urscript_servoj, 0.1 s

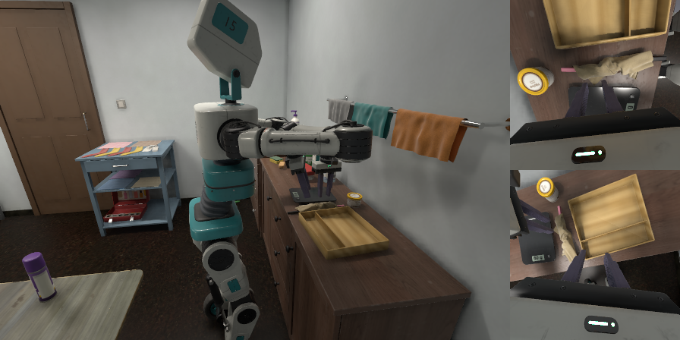R joints 95 42 -96 144 -109 89 -48, 337 -135 172, 33 1 -94, -46 -87 -17, 46. L joints 79 8 -91 70 -99 84 -29, 507 9 67, 0 0 -100, -100 4 1, 33. Torso joints 396. Base. Camera -86 -929 588, 24 91 -35, 97 -26 -2
servoj([1.6660, 0.7333, -1.6837, 2.5125, -1.9015, 1.5497, -0.8357]) # right
rq_move(164) # right
servoj([1.3754, 0.1401, -1.5863, 1.2240, -1.7352, 1.4693, -0.5143]) # left
rq_move(189) # left
set_torso([0.396])
set_base([0.000, 0.000, 0.0000])

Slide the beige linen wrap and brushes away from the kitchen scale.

servoj([1.3558, 0.1358, -1.6036, 1.2092, -1.7495, 1.4407, -0.6099]) # left
rq_move(192) # left
set_base([0.000, 0.000, -0.0003])
